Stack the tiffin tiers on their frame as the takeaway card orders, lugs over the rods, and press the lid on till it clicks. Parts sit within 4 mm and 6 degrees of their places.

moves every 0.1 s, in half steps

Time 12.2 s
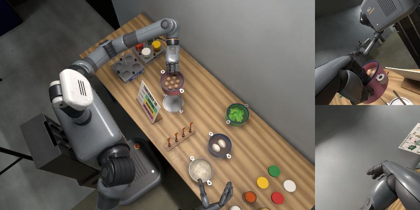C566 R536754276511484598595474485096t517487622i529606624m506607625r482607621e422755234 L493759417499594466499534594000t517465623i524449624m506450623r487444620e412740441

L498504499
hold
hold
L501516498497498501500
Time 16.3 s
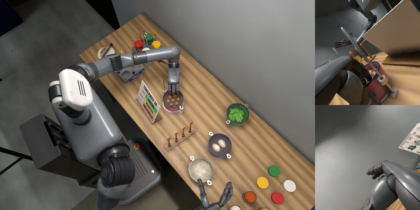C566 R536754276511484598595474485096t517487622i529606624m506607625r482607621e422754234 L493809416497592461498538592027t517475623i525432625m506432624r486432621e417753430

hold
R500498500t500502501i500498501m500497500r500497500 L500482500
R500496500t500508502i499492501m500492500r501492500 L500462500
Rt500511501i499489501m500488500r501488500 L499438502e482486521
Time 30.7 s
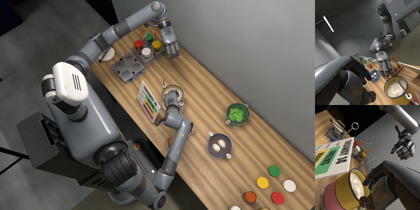C566 R495784386523591535477470592026t517526623i525568625m506568625r486568621e472764264 L493749438512591460468541585026t517474623i525432625m506432624r485431621e403729444

R500458500e500458500 L500460500e498458499
R500458500e500458500 L500458500e498458499
R500462500e500458500 L500460500e498460499
R500472500e498458499 L501470498e499464497
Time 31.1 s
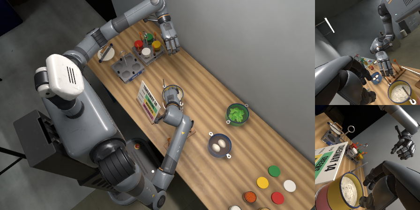C566 R495775386523591535477470592026t517526623i525568625m506568625r486568621e472755264 L493740438512591460468541585026t517474623i525432625m506432624r485431621e403720444

R500486500e496474499 Le499478497
L500498500
hold
hold
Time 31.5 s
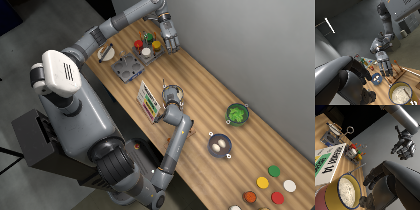C566 R495773386523591535477470592026t517526623i525568625m506568625r486568621e471752264 L493739438511591460468541585026t517474623i525432625m506432624r485431621e403717444

hold
R498478499
R503456499
R519436494
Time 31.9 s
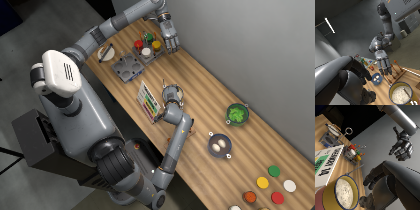C566 R495769386523591535477470592026t517526623i525568625m506568625r486568621e472752265 L493739437512591460468541585026t517474623i525432625m506432624r485431621e403717444

R540432486
R569458477
R591496467
R601526464
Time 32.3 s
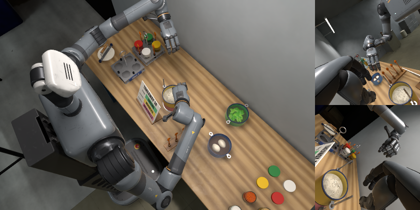C566 R509760381523591535477470592026t517526623i525568625m506568625r486568621e479749264 L493739438512591460468541585026t517474623i525432625m506432624r485431621e403717444

R600540466500502500500
R599544470499508502500
R599544470499516502500
R601540470497524503500
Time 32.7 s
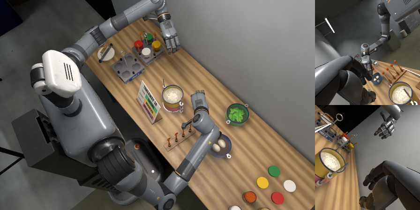C566 R528768375523591535481469593026t517526623i525568625m506568625r486568621e482747263 L493739437512591460468541585026t517474623i525432625m506432624r485431621e403717444

R602534473497528503500
R604528474499530504500
R604526474499532504500
R605524476498532506500
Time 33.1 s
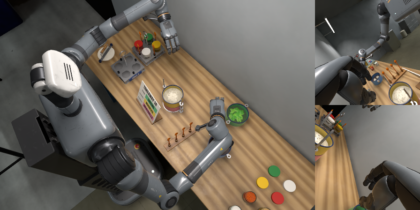C566 R553776368527592527504471596026t517526623i525568625m506568625r486568621e486746266 L493739438512591460468541585026t517474623i525432625m506432624r485431621e403717444

R604528478498532506500
R595544481499530504500
R582560483499526502500
R555570487499518502500
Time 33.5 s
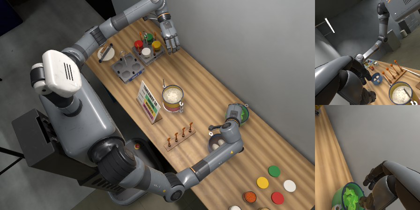C566 R573785364528594521525472593026t517526623i525568625m506568625r486568621e491745274 L493739438512591460468541585026t517474623i525432625m506432624r485431621e403717444

R532570494500510500500
R513556498
R504538499500502500500
R500518500
